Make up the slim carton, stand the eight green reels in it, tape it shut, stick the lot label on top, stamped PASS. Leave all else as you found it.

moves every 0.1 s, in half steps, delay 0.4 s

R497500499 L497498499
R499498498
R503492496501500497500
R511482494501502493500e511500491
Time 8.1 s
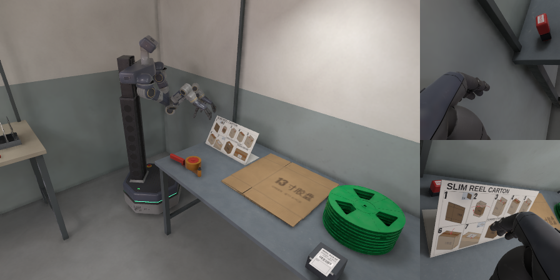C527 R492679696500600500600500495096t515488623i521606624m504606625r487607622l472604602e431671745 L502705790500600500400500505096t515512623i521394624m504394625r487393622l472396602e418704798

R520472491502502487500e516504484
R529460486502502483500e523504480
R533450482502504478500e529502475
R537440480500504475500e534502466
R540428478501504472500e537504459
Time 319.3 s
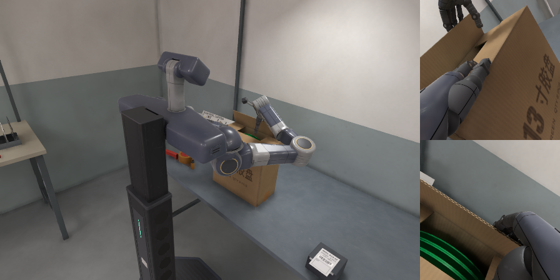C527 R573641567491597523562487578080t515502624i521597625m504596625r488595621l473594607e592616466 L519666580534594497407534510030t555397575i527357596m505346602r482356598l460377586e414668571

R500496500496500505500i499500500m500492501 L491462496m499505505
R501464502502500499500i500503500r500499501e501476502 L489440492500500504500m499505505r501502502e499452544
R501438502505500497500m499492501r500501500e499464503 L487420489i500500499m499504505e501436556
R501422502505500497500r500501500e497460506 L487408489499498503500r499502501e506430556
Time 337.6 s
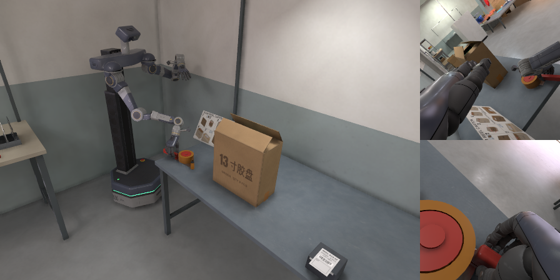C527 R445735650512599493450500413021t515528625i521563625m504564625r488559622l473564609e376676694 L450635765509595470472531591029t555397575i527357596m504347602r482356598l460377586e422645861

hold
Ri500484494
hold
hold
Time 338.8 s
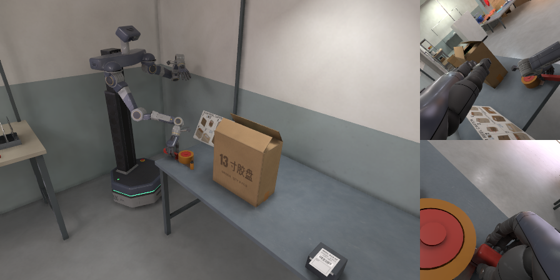C527 R446735650512599493450500413016t516531624i521562625m504561625r488559622l473560609e376676694 L450635765509595470472531591029t555397575i527357596m504347602r482356598l460377586e422645861

R495482482504472507500
R495478478504460511500t501529488r500497499
R495474475505454513500
R498470476505452513500
R501468477501450515500
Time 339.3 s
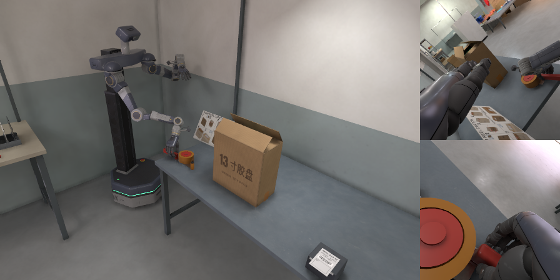C527 R445733649510599495458500409016t517530624i521563625m504561624r488558621l473560609e374677692 L450636765509595470472531591029t555397575i527357596m504347602r482356598l460377586e422645861

R505468479501450518500
R506470481501450518500t498530488r500499500
R506468481500452516500
R508468486496452518500
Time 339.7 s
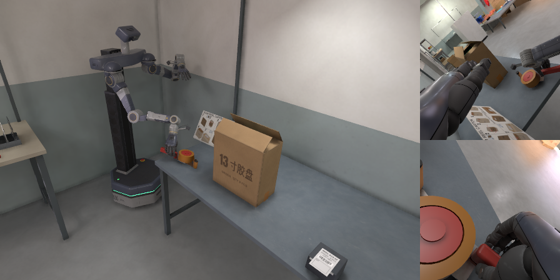C527 R445728644500600500491500400016t518530624i521563625m504560624r488557621l473560609e369679689 L450635765509595470472531591029t555397575i527357596m504347602r482356598l460377586e422645861

R511468491494452517500
R512468498488452516500
R512468505485454515500
R513468507484454516500e492498486
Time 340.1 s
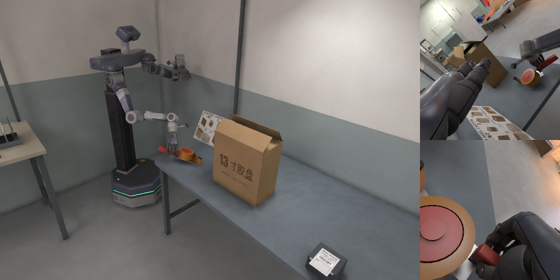C527 R446723640489599498523500403016t518530624i521563625m504560624r488557621l473560609e368678686 L450636765509595470472531591029t555397575i527357596m504347602r482356598l460377586e422645861

R514468508484454516500t497529488
R512468509483454514500
R509468511482454512500
R505466513478454510500
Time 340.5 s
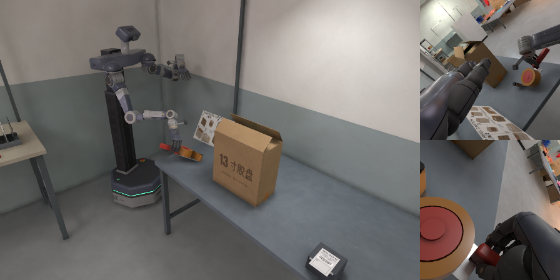C527 R448716638479596483556497417016t518531624i521563625m504560624r488557621l473560609e367678684 L450636765509595470472531591029t555397575i527357596m504347602r482356598l460377586e422645861

R501466515477454508500
R499466514477454508500
R497464515476456506500t496529488
R494458517477456504500
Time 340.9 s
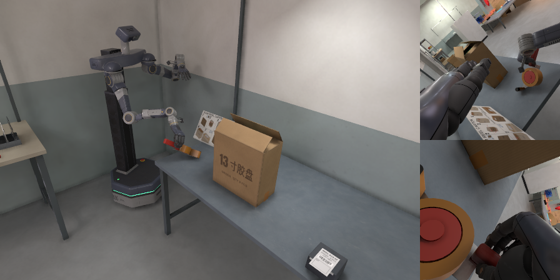C527 R452708640479589459584495446016t517531624i521563625m504560624r488557621l473560609e362679682 L450636765509595470472531591029t555397575i527357596m504347602r482356598l460377586e422645861

R489452517477454504500
R482444517476454502500e455510497
R476440518476456502500
R470438516476456502500
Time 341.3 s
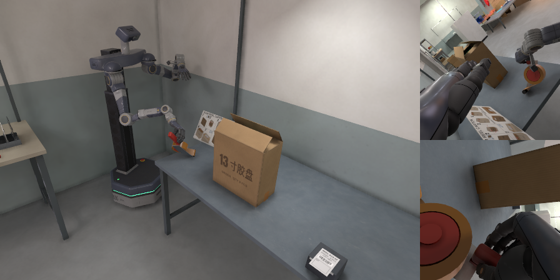C527 R452701642493578438597492479016t516531624i521563625m504561624r488559621l473560609e354683683 L450635765509595470472531591029t555397575i527357596m504347602r482356598l460377586e422645861

R468438517477454499500
R461438517476454497500
R455440513477456495500
R449440512476456493500
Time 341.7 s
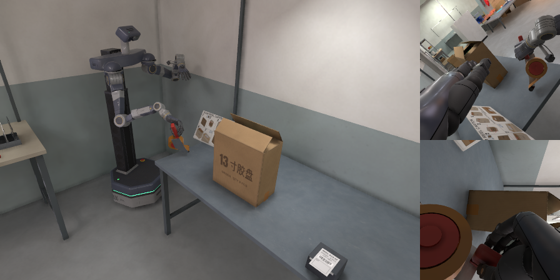C527 R449688646515565425599494515016t516531624i521563625m504561624r488559622l473560609e344685684 L450635765509595470472531591029t555397575i527357596m504347602r482356598l460377586e422645861

R447440511476456493500e444498499
R443440509476456490500e443492488
R440444503478454489500e443488483
R437448498480454488500e443482479
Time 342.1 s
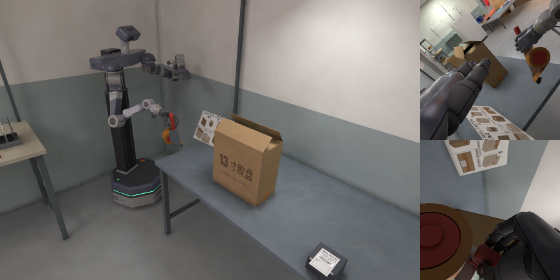C527 R442675649543549425588496548016t516531624i521563625m504561624r488559622l473560609e332687687 L450636765509595470472531591029t555397575i527357596m504347602r482356598l460377586e422645861

R436450496483454486500
R435452495485456485500
R439454493485458485500
R455464493489468488500
